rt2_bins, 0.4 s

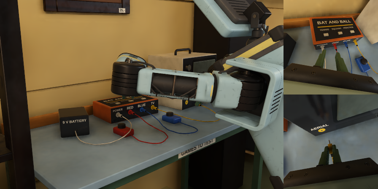R 534 -302 45, 50 -7 -86, -14 -99 -1, 12. L 655 124 146, 56 -43 -71, -60 -80 1, 31. Base. Camera -250 1071 451, 64 -74 -22, -76 -65 -1

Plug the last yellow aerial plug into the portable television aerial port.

0 140 135 131 128 128 138 254 128 128 128 128 128 128 183 128 128 128
